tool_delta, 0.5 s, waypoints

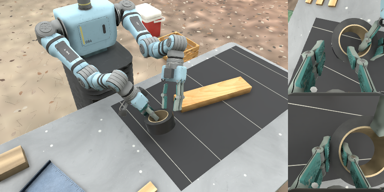R 23 697 612, 55 83 1, 53 -34 -78, 20. L 91 616 594, -10 77 -63, -80 32 51, 45. Camera 772, -1 69 72, 100 2 0

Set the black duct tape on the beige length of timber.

R500500499499500500480 L502500558507496504500
